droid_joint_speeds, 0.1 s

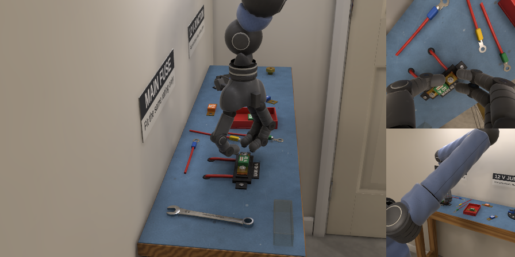R joints 125 20 -123 110 -60 25 -50, 707 -36 31, 0 1 -100, -69 -72 0, 20, tips 0 -22 159, 15 21 160, -15 20 160. Torso joints 516. Camera 617 902 550, 19 -88 -44, -98 -19 -3

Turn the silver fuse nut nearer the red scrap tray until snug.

[-0.02, 0.00, 0.00, 0.00, 0.01, -0.02, 0.00, 0.87, 0.000, 0.000, 0.000, 0.000, 0.000, 0.000, 0.000, 0.000, 0.000, 0.001]
